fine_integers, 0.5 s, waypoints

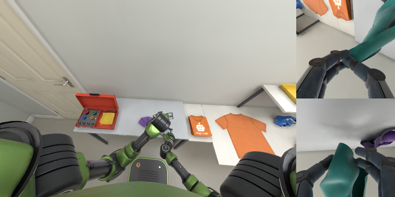R 428 -114 66, 83 25 -50, -29 96 0, 34, tips 0 -26 145, 12 26 146, -12 25 147. L 439 -124 306, 53 -61 -59, 22 77 -60, 0, tips 0 2 145, 12 0 146, -12 -2 147. Base. Camera 105 5 951, 59 5 -81, 8 -100 0
42759,-11448,6633,-3086,20777,1825,3423,0,-2599,14537,1151,2551,14648,-1152,2516,14679,43937,-12376,30643,206,23644,-9014,0,0,246,14484,1151,-34,14592,-1151,-165,14732,0,0,0

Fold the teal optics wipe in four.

41437,-11494,6567,-3089,20778,1822,3458,0,-2585,14540,1152,2642,14688,-1151,2550,14687,43936,-12378,30645,316,23672,-8949,0,0,-1732,13344,1152,1452,13809,-1152,1594,13810,0,-16,-1
